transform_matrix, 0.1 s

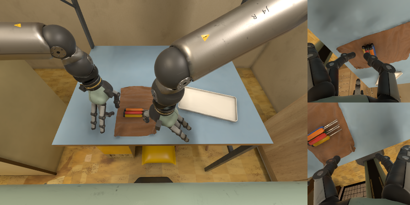R 358 -31 89, 9 2 -100, -36 -93 -5, 90, tips 0 -58 146, 23 100 131, 0 50 147, -23 102 129. L 437 163 76, -6 -22 -97, 90 -44 4, 19, tips 0 21 144, 23 -101 130, 0 -15 144, -23 -100 131. Base. Camera 127 1 571, 57 -1 -82, -1 -100 0
right matrix: 0.928 -0.360 0.090 0.358 -0.363 -0.932 0.018 -0.031 0.078 -0.049 -0.996 0.089; gripper: 0.090; thumb: 0.000 -0.058 0.146; index: 0.023 0.100 0.131; middle: 0.000 0.050 0.147; ring: -0.023 0.102 0.129
left matrix: 0.433 0.899 -0.064 0.437 0.873 -0.436 -0.219 0.163 -0.225 0.039 -0.974 0.076; gripper: 0.019; thumb: 0.000 0.021 0.144; index: 0.023 -0.101 0.130; middle: 0.000 -0.015 0.144; ring: -0.023 -0.100 0.131
base: 0.000 0.000 0.000

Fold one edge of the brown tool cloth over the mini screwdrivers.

right matrix: 0.967 -0.235 0.094 0.355 -0.240 -0.970 0.038 -0.030 0.083 -0.059 -0.995 0.087; gripper: 0.074; thumb: 0.000 -0.051 0.146; index: 0.023 0.103 0.128; middle: 0.000 0.038 0.147; ring: -0.023 0.103 0.129
left matrix: 0.561 0.824 -0.079 0.426 0.801 -0.564 -0.201 0.166 -0.210 0.050 -0.976 0.077; gripper: 0.021; thumb: 0.000 0.023 0.145; index: 0.023 -0.102 0.129; middle: 0.000 -0.022 0.146; ring: -0.023 -0.103 0.129
